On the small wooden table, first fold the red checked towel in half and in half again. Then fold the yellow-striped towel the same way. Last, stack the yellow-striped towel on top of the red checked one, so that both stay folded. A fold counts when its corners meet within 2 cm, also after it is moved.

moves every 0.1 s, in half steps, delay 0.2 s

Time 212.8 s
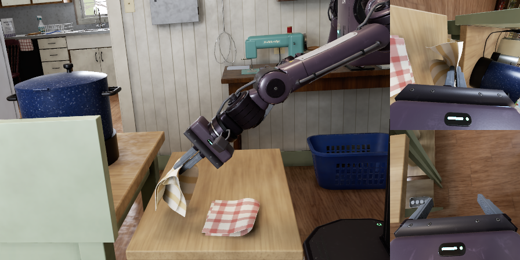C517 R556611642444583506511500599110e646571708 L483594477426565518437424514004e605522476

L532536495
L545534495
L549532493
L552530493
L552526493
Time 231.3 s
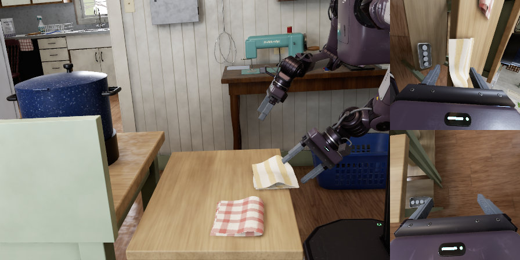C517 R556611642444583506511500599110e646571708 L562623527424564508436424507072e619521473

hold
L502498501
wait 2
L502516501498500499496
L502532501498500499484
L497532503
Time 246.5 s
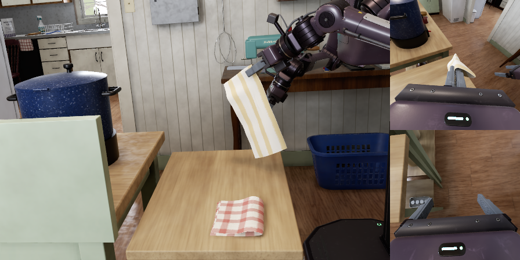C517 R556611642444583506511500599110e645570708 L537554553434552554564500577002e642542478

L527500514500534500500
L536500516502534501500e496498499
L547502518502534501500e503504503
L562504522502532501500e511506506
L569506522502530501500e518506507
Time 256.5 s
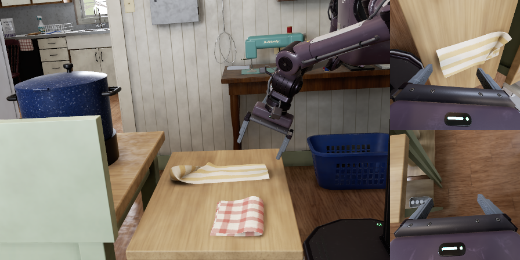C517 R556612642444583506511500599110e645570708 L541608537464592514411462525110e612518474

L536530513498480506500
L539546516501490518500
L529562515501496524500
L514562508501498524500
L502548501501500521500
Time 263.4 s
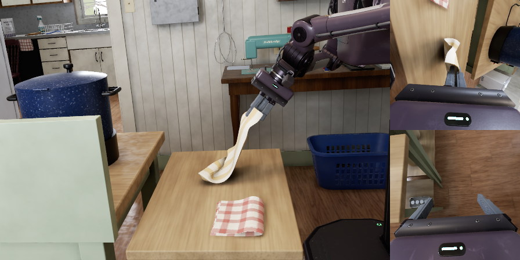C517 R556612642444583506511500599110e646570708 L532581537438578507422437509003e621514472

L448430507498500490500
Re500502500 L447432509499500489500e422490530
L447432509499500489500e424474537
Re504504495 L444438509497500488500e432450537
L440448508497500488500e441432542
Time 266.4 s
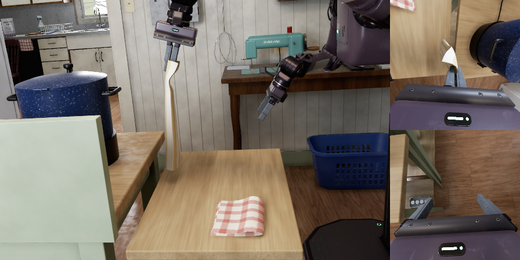C517 R556611642444583506511500599110e646571708 L479547543471596502405471510003e569484516

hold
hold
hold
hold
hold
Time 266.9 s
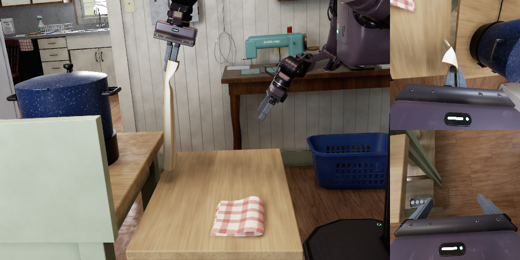C517 R556611642444583506511500599110e646571708 L479547543471596502405471510003e569484516

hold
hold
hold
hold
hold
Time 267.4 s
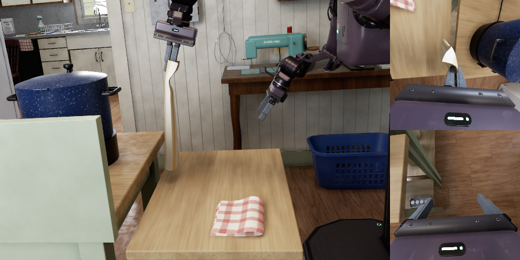C517 R556611642444583506511500599110e646571708 L479547543471596502405471510003e569484516

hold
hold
L516504500
L530514498e514494476
L543524494e524498460
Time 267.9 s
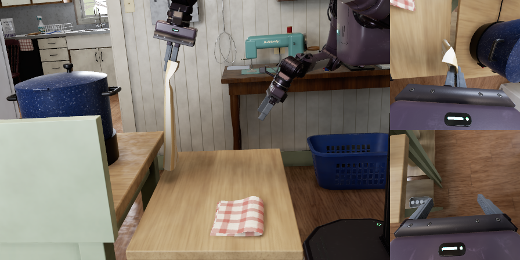C517 R556611642444583506511500599110e646571708 L479547543471596502405471510003e569484516

L555532493503502500500e527510450
L560538492
L563538492
L566540494500500503500
L566540494501500506500
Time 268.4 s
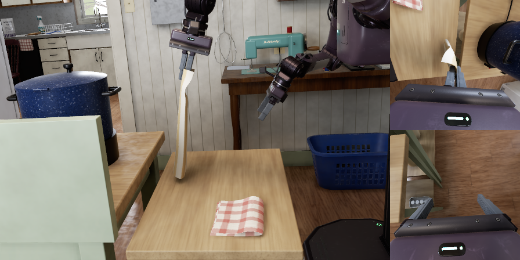C517 R556611642444583506511500599110e646571708 L491554541471596504405470510003e576486504

L565540493
L565542493500500503500
L563542494500500503500
L563544494500500503500
L562546493500500503500
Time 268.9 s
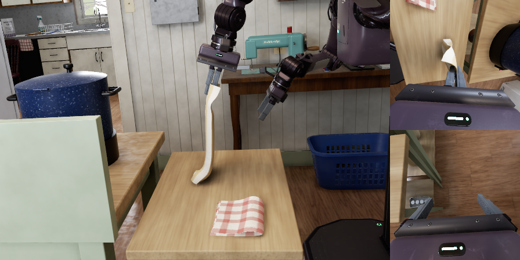C517 R556611642444583506511500599110e646571708 L508566539467594504406467510003e587494489

L561546495500500503500
L561546495500500503500
L561546495500500503500
L562546493502500504500
L562546493502500504500
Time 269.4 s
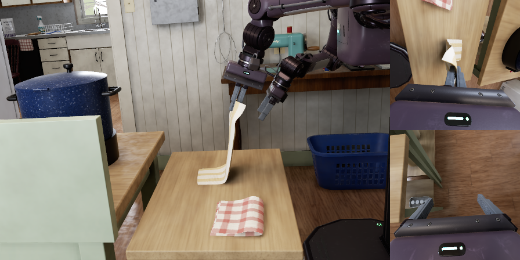C517 R556611642444583506511500599110e646571708 L525579537464593504407464510003e598503480

L561546495501500506500
L561546495499500507500
L561544495501500506500
L561544495501500506500
L561544495499500507500
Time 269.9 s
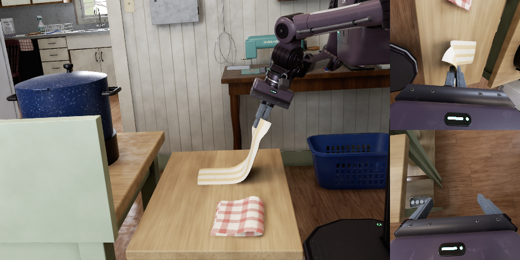C517 R556611642444583506511500599110e646571708 L541592535459591505409459510003e612513474

L561544495501500506500e572516493
L555538495501502506500e567500497
L547532496501500506500e554492500
L535524498e538496500
L524516499500500503500e524494502
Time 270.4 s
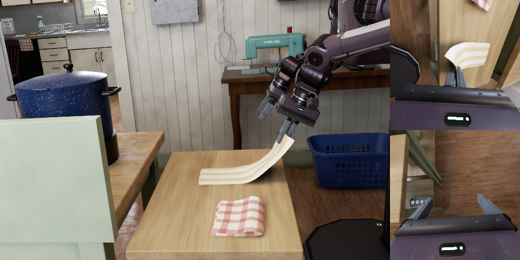C517 R556611642444583506511500599110e646570708 L557604534455589505412454510003e631518472

L513508500
hold
hold
hold
hold
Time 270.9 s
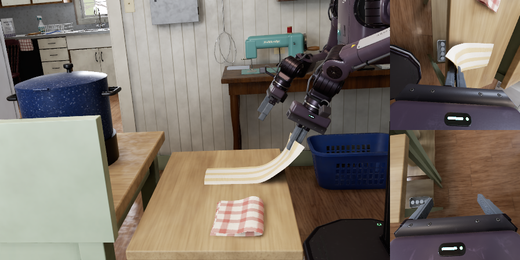C517 R556612642444583506511500599110e646571707 L562608533453588505412453509003e637516472

hold
L496498505501500493500
L489498504500500484500
L482498503496500476500
L478496502495500471500
L475494503495500465500
L473494504494500462500
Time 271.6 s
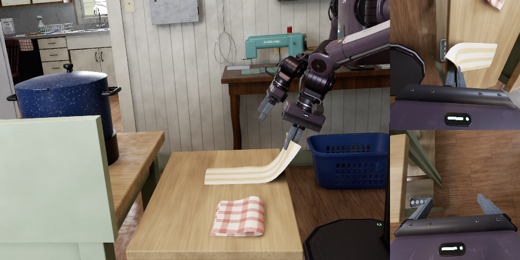C517 R556611642444583506511500599110e646571707 L560608534462593505408462510003e626517472

L472494506496498463500
L472496506496498463500
L471498505496500463500e406478550
L467498507496502463500e406478560
L462498506496500463500e407478571
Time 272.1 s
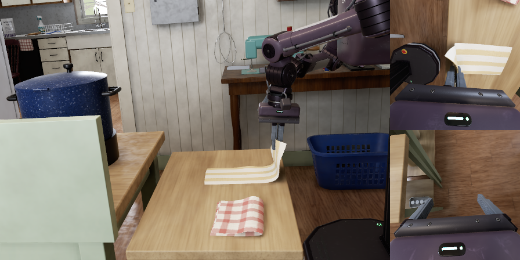C517 R556612642444583506511500599110e646571708 L552607534496600501401496510003e597514479

L459498506495500465500e411478580
L451498507497500475500e425480578
L444502506497500485500e438500574
L437504506498500496500
L433508507500500503500
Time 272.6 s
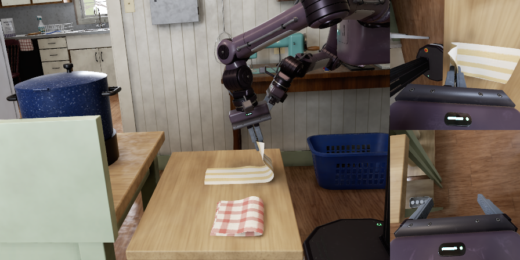C517 R556611642444583506511500599110e646570708 L540607536528596498404528510003e574507498

L430514508501500508500
L433522507500500513500
L435530507502500517500
L439538505503500518500
L449542506502500517500
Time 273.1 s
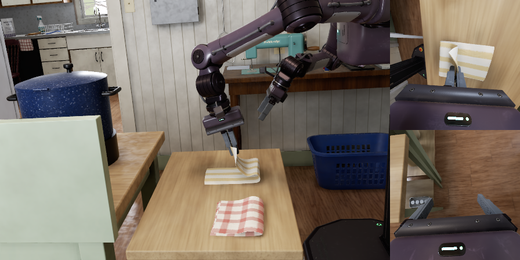C517 R556611642444583506511500599110e646570708 L521611538525597497404525510003e564511512

L461540504500500516500
L472532503500500513500
L482524501501500508500
L492512501
L499502502500500503500
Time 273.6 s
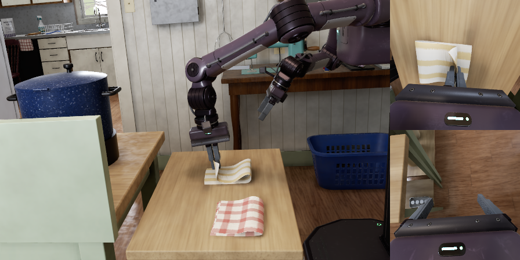C517 R556611642444583506511500599110e646570708 L508622539512599499401512510003e562517517

L502502501
hold
L504500498500500497500
L508494496498500490500
L515486494497500482500
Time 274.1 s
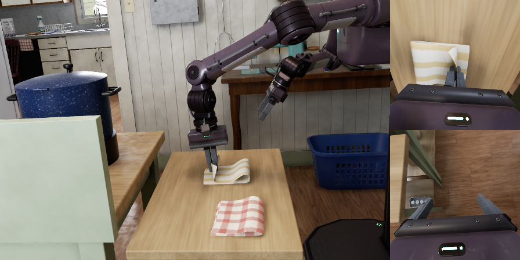C517 R556611642444583506511500599110e646570708 L507623539510600499401510510003e562518518

L519488495498500478500
L518494497498500478500
L513506500498500483500
L506512502499500492500
L504510501
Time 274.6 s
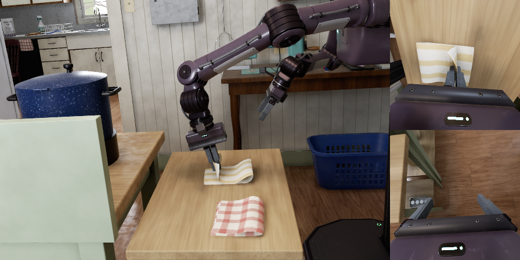C517 R556612642444583506511500599110e646570708 L509621538526597497404526510003e558521529

hold
hold
hold
L502500501500500500537
L500496500499500502500
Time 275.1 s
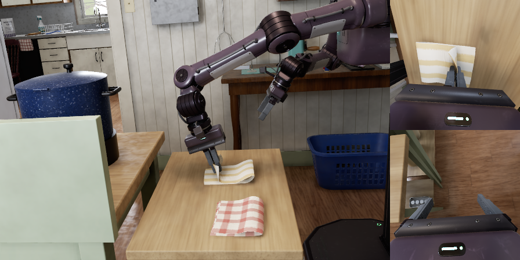C517 R557611642444583506511500599110e646570708 L510623538529596497405529510003e557525536

L494496501501500506500
L490494500501500508500
L487490500500500510500
L485486503500500510500
L489476501
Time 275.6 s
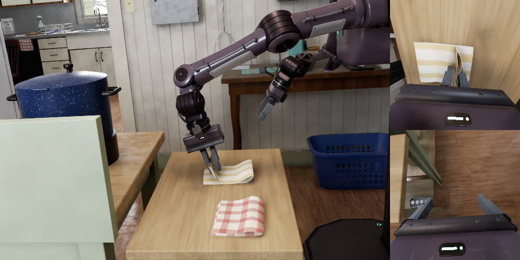C517 R556612642444583506511500599110e646570708 L508623539526596497404526510020e558524535

L499464502502500504500
L513448500
L532440495500500503540
L556452494501500506500
L576470494501500508500e546462401
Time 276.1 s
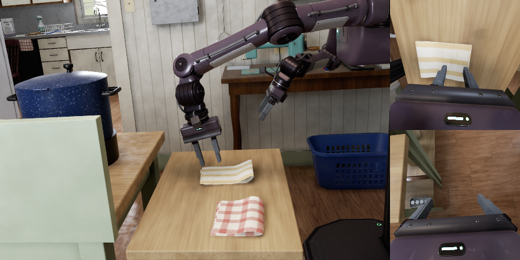C517 R556612642444583506511500599110e646570708 L505615539521598498403521510040e559517527

L588486496501500508500e550474412
L595496497501500506500e551490423
L588502499502500504500e547500438
L577508497502500504500
L558518498
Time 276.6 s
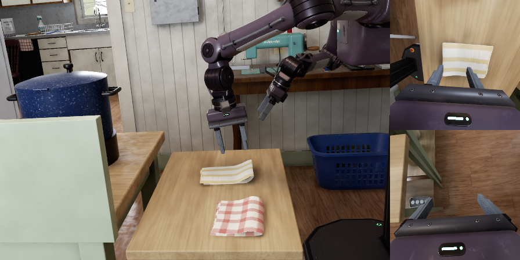C517 R557611642444583506511500599110e646570708 L525608537514599498401514510064e571508501

L537524499
L518518499
hold
hold
hold
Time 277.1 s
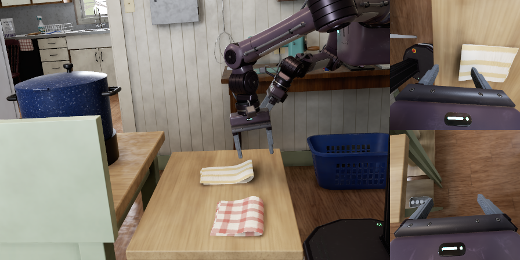C517 R556612642444583506511500599110e646571708 L538612536512599499401512510080e579510493

L508518499
L512540497
L511546496
L507538501
L510526500
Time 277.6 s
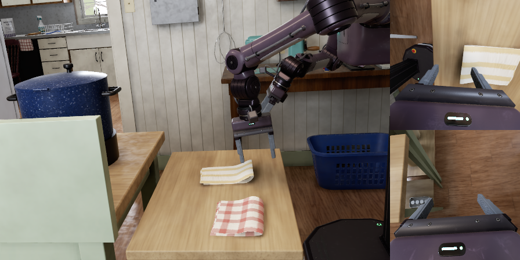C517 R556611642444583506511500599110e646571708 L540617536512599499401513510080e578512493

L513512500
L517504498
L520500498
L516492500
L507480501
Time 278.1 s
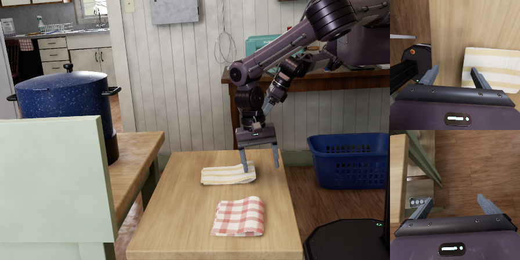C517 R556611642444583506511500599110e646571708 L542623536512599499401512510080e579515493

L496470502e499482502
L486466502
L473474504
L468486505
L479494504
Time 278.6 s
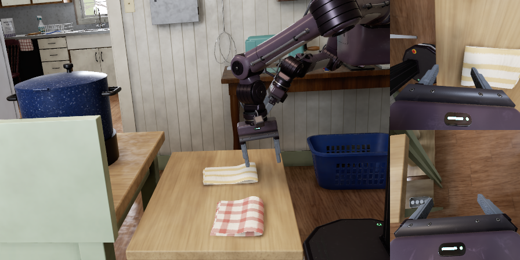C517 R556612642444583506511500599110e646571708 L542618536512599499401512510080e580512492

hold
hold
hold
hold
L497514503499500502500
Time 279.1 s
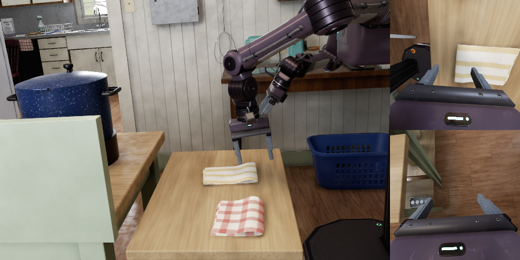C517 R556612642444583506511500599110e646571708 L538616536512599499401512510080e578512494

L493530505
L497536503
L499532502
L503524500
L506514499
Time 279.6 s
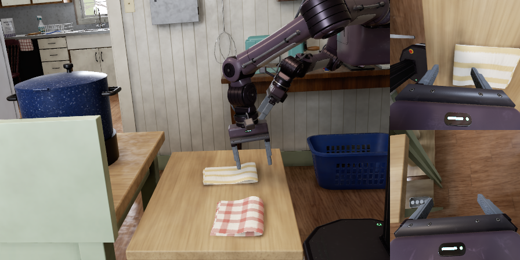C517 R556612642444583506511500599110e646571708 L537622537512599498401512510080e576514496

L517504498
L531502497
L542502493500502500500
L550502492
L556502491
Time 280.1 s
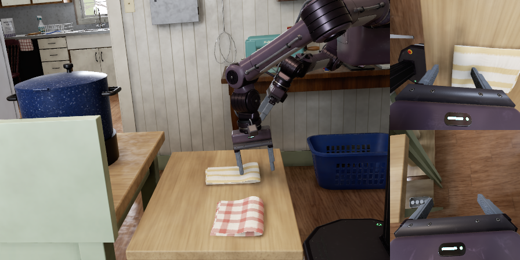C517 R556611642444583506511500599110e646571708 L539625537511599499401511510080e577516495

L562502490500500500500e528496474
L564510490502500514500e552502460
L562516490503500528500e582520445
L562516490504500534500
L556516491504500534500
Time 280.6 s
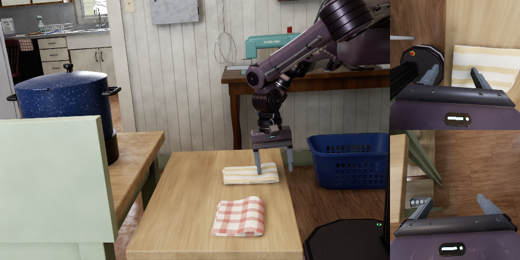C517 R556612642444583506511500599110e646570708 L553626534505600499401505511081e587516486

L548518495504500534500
L537516496505500535487
L518514497504500534500
L498510499502500535474
L489506501502500535500
